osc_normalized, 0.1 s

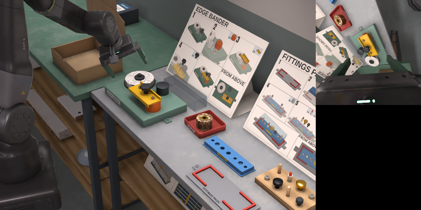R 467 247 221, 40 25 -88, -92 15 -37, 110. Base. Camera 149 -1275 1095, 22 80 -55, 96 -28 -2

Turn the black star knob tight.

done
